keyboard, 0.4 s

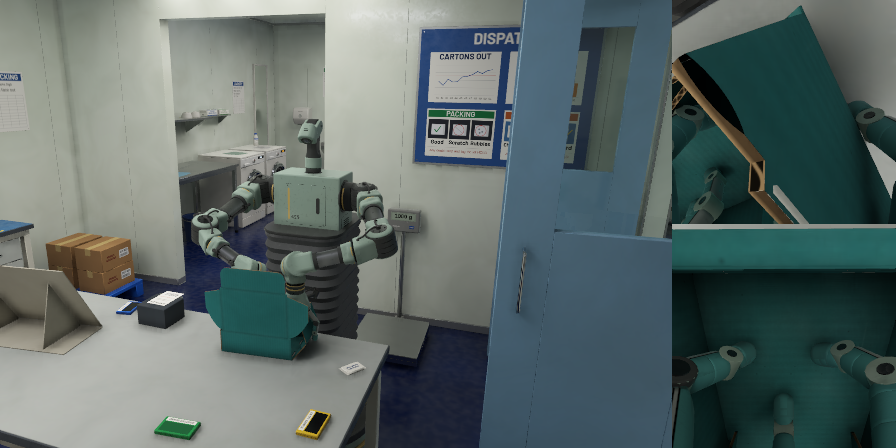R -258 801 1485, 0 100 0, 68 0 73, 51, tips 0 -34 146, 28 17 146, -29 16 146. L -119 767 1464, 0 100 0, 97 0 -24, 108, tips 0 63 147, 53 -32 146, -53 -32 146. Base. Camera 1619, 0 26 97, 100 -1 0

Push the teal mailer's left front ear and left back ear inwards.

R> z24 thumb 0 -2 0 index 2 1 0 middle -2 2 0 L> d2 r1 s1 z3 thumb 0 0 -1 index 1 -1 0
